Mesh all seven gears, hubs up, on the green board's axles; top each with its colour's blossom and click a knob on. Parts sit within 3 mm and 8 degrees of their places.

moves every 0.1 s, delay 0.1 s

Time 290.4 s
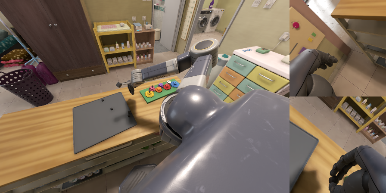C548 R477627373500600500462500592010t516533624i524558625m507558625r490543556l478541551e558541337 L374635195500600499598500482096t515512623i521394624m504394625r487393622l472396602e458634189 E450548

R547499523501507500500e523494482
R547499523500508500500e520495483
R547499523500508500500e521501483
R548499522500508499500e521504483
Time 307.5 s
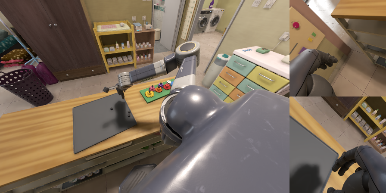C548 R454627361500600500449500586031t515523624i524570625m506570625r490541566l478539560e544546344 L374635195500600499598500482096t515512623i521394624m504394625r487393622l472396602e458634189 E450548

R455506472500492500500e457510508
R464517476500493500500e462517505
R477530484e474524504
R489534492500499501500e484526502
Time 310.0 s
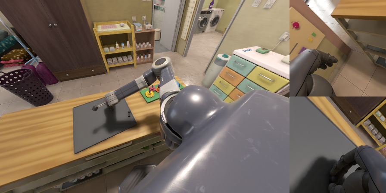C548 R435648350500600500440500580013t515532625i524559626m507560625r490541566l478539560e521564348 L375635196500600499598500482096t515512623i521394624m504394625r487393622l472396602e458634189 E450548

Rt501509497i499496498m500498498r500500499l501501498
Rt501513496i499494498m500497497r500500497
Rt501510497i499495499l501501497
Rt501508498r500500497
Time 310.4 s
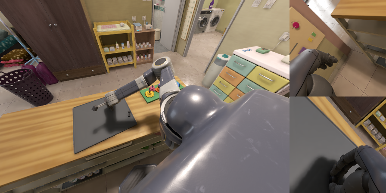C548 R435648350500600500440500580011t515533624i524559625m507560625r490541565l479539558e521564348 L375635196500600499598500482096t515512623i521394624m504394625r487393622l472396602e458634189 E450548

Rm499497499r500500497l500500498
Rl500500498
R500498499r500500497l500500498
R500493499
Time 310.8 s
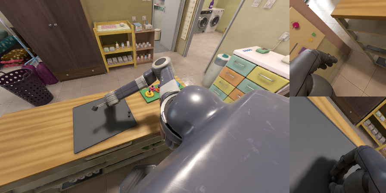C548 R435648350500600500440500580011t515533624i524559626m506560625r490541561l479540556e521564348 L375635196500600499598500482096t515512623i521394624m504394625r487393622l472396602e458634189 E450548

R501484499r500501497l500501498e501486501
R502469500e502476500
R504458501t501509498i499494498m500496499r500501497l500501498e507471499
R516459507500502500500l500501498e520472498 Le500499500
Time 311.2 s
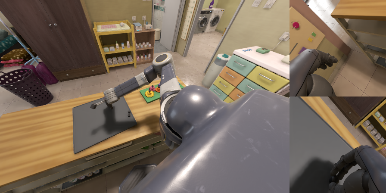C548 R436641350500600500440500580011t515533624i524559626m506560625r490541558l478541553e522558348 L375635195500600499598500482096t515512623i521394624m504394625r487393622l472396602e458634189 E450548

R530466514500504500500t501510497r500501498e533476496
R541480521500506500500t501511496i499494498m500496498e541484494
R547494524500508500500r499502499e542490491 Le499501498
R550500524500508500500i499493498m500495498e542492488
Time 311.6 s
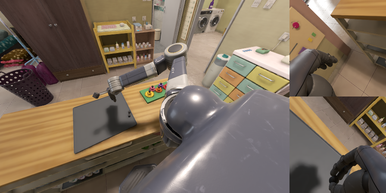C548 R447627356500600500445500583010t515534624i524559626m506560625r490542556l478542551e535548346 L375636196500600500598500482096t515512623i521394624m504394625r487393622l472396602e458634190 E450548

R549500524500507500500t501511497e540494486
R549499524500508500500e538494484
R549500524500508499500e537492482
R549500524500508499500e533493481
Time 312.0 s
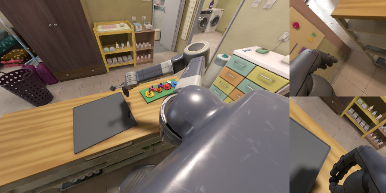C548 R468627367500600500455500590010t515534624i524558626m506560625r490543556l478542551e553545340 L374636196500600499598500482096t515512623i521394624m504394625r487393622l472396602e458634189 E450548

R549499525500508500500e530493480
R549499524500508500500e527493480
R549499524500508500500e524494480
R549499525500508500500e521495481
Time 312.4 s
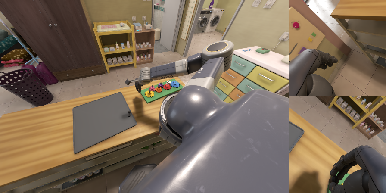C548 R490627378500600500467500594010t515534624i524558626m506559625r490543556l478542551e567542331 L374635196500600499598500482096t515512623i521394624m504394625r487393622l472396602e458634189 E450548

R549499525500507500500e518495482
R549499524501507500500e514495484
R549500524501508499500
R549499524500508499500
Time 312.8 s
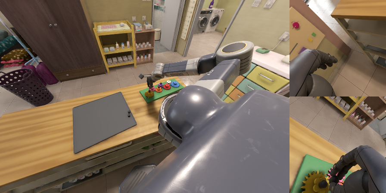C548 R511627389500600500477500597010t515534624i524558626m506559625r490543556l478542551e575539323 L374635196500600499598500482096t515512623i521394624m504394625r487393622l472396602e457634189 E450548

R549499524500508500500e509500490
R549499524501508500500e508503492
R548500524501507500500e507508495
R544506521500507500500e506514498
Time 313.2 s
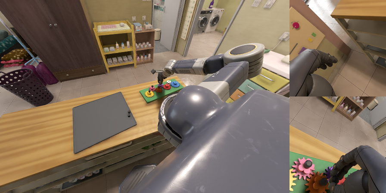C548 R533627400500600500489500599010t515534624i524558626m506560625r490543556l478542551e579540319 L374635196500600499598500482096t515512623i521394624m504394625r487393622l472396602e457634189 E450548

R537513517500506500500e503516502
R522515510500504500500
R508514503
R501508499
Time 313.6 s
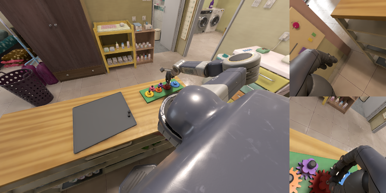C548 R548632408500600500498500600010t515534624i524558626m506560625r490543556l478542551e580546319 L374635196500600499598500482096t515512623i521394624m504394625r487393622l472396602e457634189 E450548

hold
hold
hold
hold
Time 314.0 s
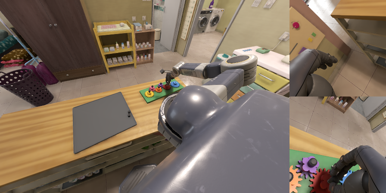C548 R548634408500600500498500600010t515534624i524558626m506560625r490543556l478542551e581547319 L374635196500600499598500482096t515512623i521394624m504394625r487393622l472396602e457634189 E450548

hold
R499499498
hold
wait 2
R500499499502500501500
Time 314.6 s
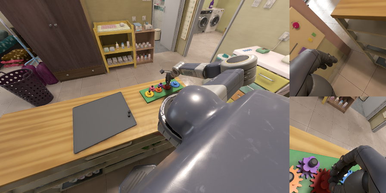C548 R548634408500600500498500600010t515534624i524558626m506560625r490543556l478542551e581547319 L374635196500600499598500482096t515512623i521394624m504394625r487393622l472396602e458634189 E450548

R501500499504500502500
R501502498505500503500
R501503498
R500504498
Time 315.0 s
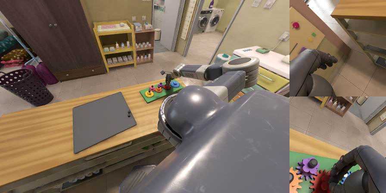C548 R548635408497600505498495600010t515534624i524558626m506560625r490543556l478542551e582549318 L374635196500600499598500482096t515512623i521394624m504394625r487393622l472396602e457634189 E450548

R500505498
R499503499
R500501499
hold
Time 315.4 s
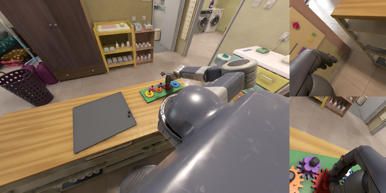C548 R548637408497600505498495600010t514534624i524558626m506560625r490543556l478542551e582550318 L374635196500600499598500482096t515512623i521394624m504394625r487393622l472396602e457634189 E450548

hold
R500498499t501508498i499495498m500496498
Rt500503499i500498499m500499499
R500498499t500499500i500501500m500501500
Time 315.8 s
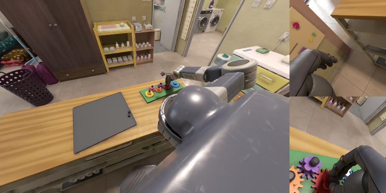C548 R548637408497600505498495600011t514533624i524558625m506559625r490543556l478542551e582550318 L374635196500600499598500482096t515512623i521394624m504394625r487393622l472396602e457634189 E450548

Rt500498500i500502500m500502500
R500498498t500497500i500504500m500503500
Rt500496500i500504500m500504500
R500497499i500505500m500504500r500499501l500500501
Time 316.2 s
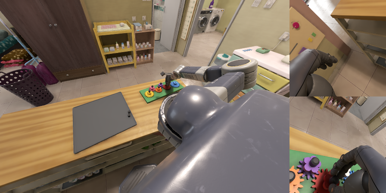C548 R548637408497600505498495600016t514530624i524561625m506562625r490543556l478542551e582550318 L374635196500600499598500482096t515512623i521394624m504394625r487393622l472396602e457634189 E450548

R500492499t501494500i500509500m500507500r500498504l501498503
R499485498500499500500i500507500r500499503l500499503e499489499
R490478493500496500500r500498506l501498505
R478475487500492499500r500500504
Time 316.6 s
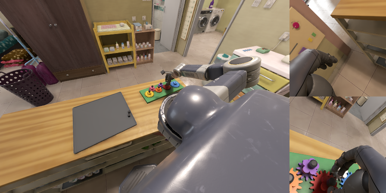C548 R547633408497600505497495600030t515525624i524570626m506569625r490542559l478540554e582548317 L374635196500600499598500482096t515512623i521394624m504394625r487393622l472396602e457634189 E450548

R465482481500488499500r500500503l500500503
R455492476500484499500r500500502l500500502e497491501
R451498474499483500500r500500502e494493505
R450500474499483500500r500500502e493495507
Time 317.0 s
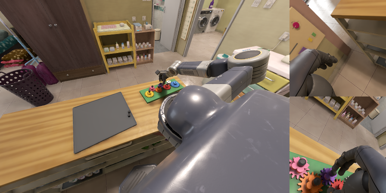C548 R531627400498600504477495597031t515524624i524570626m506570625r490541563l478540558e582542316 L374635196500600499598500482096t515512623i521394624m504394625r487393622l472396602e458634189 E450548

R451499473500483499500r500500502l501500501e493497508
R452498471500484499500e492498509
R453499469499484500500r500499501e491499510
R454500467499483500500e490499511
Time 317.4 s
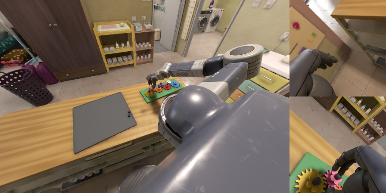C548 R510626388498600503453496588031t515524624i524570626m506570625r490541565l479539559e578540320 L374635196500600499598500482096t515512623i521394624m504394625r487393622l472396602e457634189 E450548

R455499465500482500500e490499511
R458499464500482500500e489499511
R461499462499482499500e487499512
R464499460499481499500e488499511
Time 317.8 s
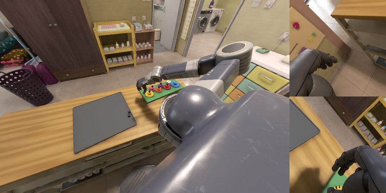C548 R491627373498600502431497573031t515524624i524570626m506570625r490540566l479539559e574540324 L374635196500600499598500482096t515512623i521394624m504394625r487393622l472396602e458634189 E450548

R468499459500481500500e487498510
R472500458500481500500e489500509
R476500457499481499500e495512508
R479500456499481499500
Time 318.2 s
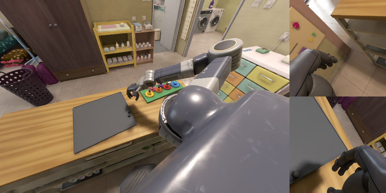C548 R477627355499600501413499550031t515524624i524570626m506570625r490540566l479539559e569539329 L374635196500600499598500482096t515512623i521394624m504394625r487393622l472396602e458634189 E450548

R484503457500481500500
R488510460500483500500
R492524471499489500500
R495535483
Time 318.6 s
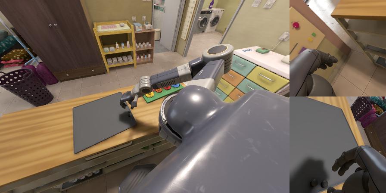C548 R470630338500600501403500526031t515524624i524570626m506570625r490540566l479539559e567544332 L374635196500600499598500482096t515512623i521394624m504394625r487393622l472396602e458634189 E450548

R499531493500500500500
R501520498
R501510499
hold
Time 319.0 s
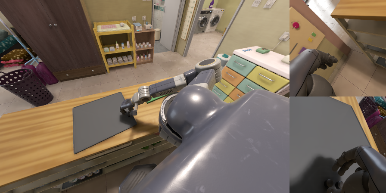C548 R469642335500600500403500524031t515524624i524570626m506570625r490540566l479539559e566558334 L374635196500600499598500482096t515512623i521394624m504394625r487393622l472396602e458634189 E450548

hold
hold
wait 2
R501499500e498496501
hold
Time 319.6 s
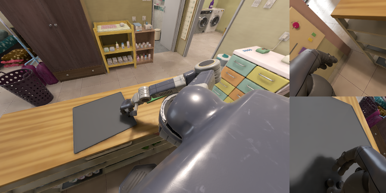C548 R469642335500600500403500524031t515524624i524570626m506570625r490540566l479539559e566559334 L374635196500600499598500482096t515512623i521394624m504394625r487393622l472396602e458634189 E450548

hold
hold
R501505499t500505500i499494500m500496500
R501511499
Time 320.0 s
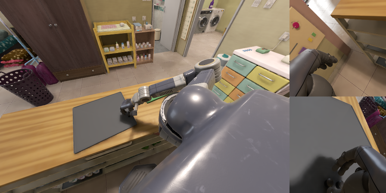C548 R470642335500600500403500524031t515524624i524570626m506570625r490540566l479539559e566558334 L374635196500600499598500482096t515512623i521394624m504394625r487393622l472396602e458634189 E450548

R501513499t500505500i500494500m500496500
R502511500t500504500i500494500m500496500
R501507500t500504500i500494500m500496500
Rt500504500i500494500m500496500
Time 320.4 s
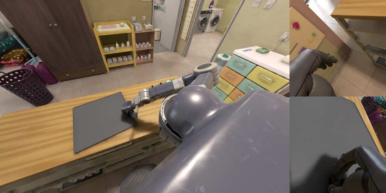C548 R470648335500600500403500525018t515530624i524562626m506564625r490540566l479539559e566563334 L374635196500600499598500482096t515512623i521394624m504394625r487393622l472396602e458634189 E450548

Rt500504500i500494500m500496500
Rt500502500m500496500
Rt500499500i500499499m500496500
R501499499t500505499i499496499m500499500
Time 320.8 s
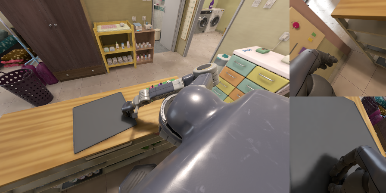C548 R470648335500600500403500524012t515532625i524557626m506560625r490540566l479539559e566564334 L374635196500600499598500482096t515512623i521394624m504394625r487393622l472396602e458634189 E450548

Rt501510497i499495498m500498499r500500498l500500499
Rt501512497r500500497l501500497
Rt501510497m500497498
Rt501510497i499494498m500496498r500500497
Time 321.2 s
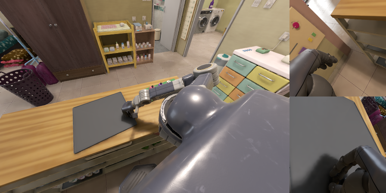C548 R470648335500600500403500524010t515533624i524557626m506561626r490540564l479539557e566563334 L374635196500600499598500482096t515512623i521394624m504394625r487393622l472396602e458634189 E450548

Rm500495498r500500497l500500498
Rl500500498
R500498499r500500497l500500498
R500493499l500501498
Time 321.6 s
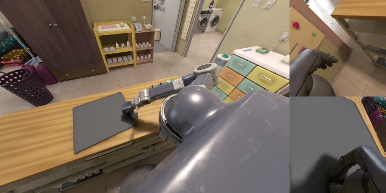C548 R470648335500600500403500524010t515533624i524557626m506560625r490540561l479540555e566563334 L374635196500600499598500482096t515512623i521394624m504394625r487393622l472396602e458634189 E450548

R500484499r500501497l500501498
R501470500
R501459502r500501498l500501498e497454499
R504459511500504500500e499451494
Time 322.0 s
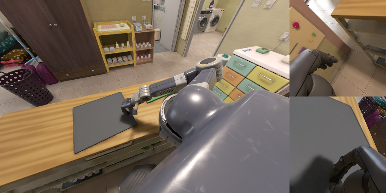C548 R470639336500600500403500525010t515533624i524556626m506560625r490541558l478541553e566557334 L374635196500600499598500482096t515512623i521394624m504394625r487393622l472396602e458634189 E450548

R508466523500508500500e501461490
R513480536500513500500t502510497i498494498r500501499l500501499e505478490
R518493545500517500500t502509498e507493492
R522500548500518500500r500502499e507501494
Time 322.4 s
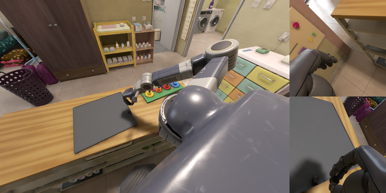C548 R474627348500600500408500539010t515533624i524557626m506560625r490541556l478542551e567540331 L374635196500600500598500482096t515512623i521394624m504394625r487393622l472396602e458634189 E450548

R526500548500518500500e507501494
R529499546500519500500t501510497e509501493
R532499544500519500500e509502493
R534499541501518500500e508501493
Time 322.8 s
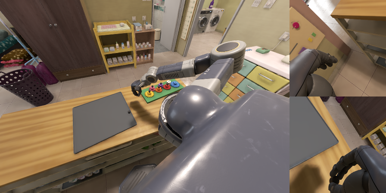C548 R486627369500600500422500563010t516533625i524556626m506560625r490543556l478542551e571540327 L374635196500600499598500482096t515512623i521394624m504394625r487393622l472396602e458634189 E450548

R537500539501517500500t501511497e506500494
R539500538500516500500
R540499536500516500500
R542499534501516499500e506503495
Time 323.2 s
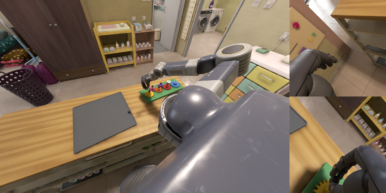C548 R502627386500600499441500581010t515533625i524557626m506560625r490543556l478542551e574541324 L374635196500600499598500482096t515512623i521394624m504394625r487393622l472396602e458634189 E450548

R544499532501516499500e504501496
R545499530500515500500t501512497m500495498e505504496
R545499528500515500500e505505496
R546499528501515500500t501512496e503505498
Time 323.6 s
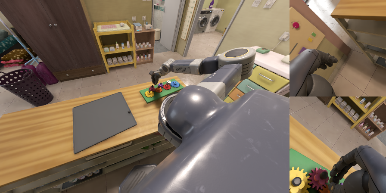C548 R521627401500600499461500592010t515533625i524557626m506560625r490543556l478542551e577543322 L374635196500600499598500482096t515512623i521394624m504394625r487393622l472396602e458634189 E450548

R547499527501516500500
R547498527500516499500
R545500526500515499500i499493498m499494497
R540506524501514500500t501513496e496511507
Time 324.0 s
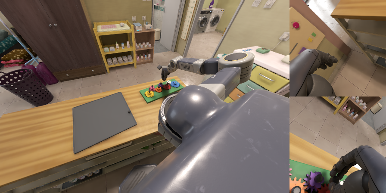C548 R542627413500600499484501599010t516533624i524557626m507560625r490543556l478542551e578546322 L374635196500600499598500482096t515512623i521394624m504394625r487393622l472396602e457634189 E450548

R534513519501512500500e494511509
R520515511501508499500e495511507
R507514503e497510505
R500507499t500511497i498494498m500495498e498504503
